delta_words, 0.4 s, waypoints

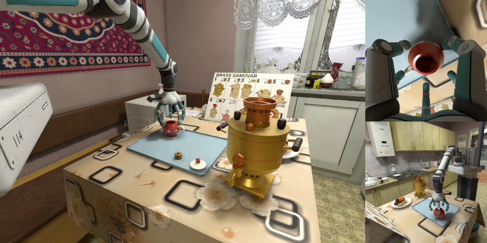R -69 296 826, 0 100 -1, 53 1 85, 107, tips 0 -61 146, 59 -19 146, 36 50 146, -36 50 146, -58 -19 146. Base. Camera 1135, -1 35 94, 100 3 0

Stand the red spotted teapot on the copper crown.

R down 35 cw 1 close 17t500509500i492502500m495492500r505493500l508503500 B500500500
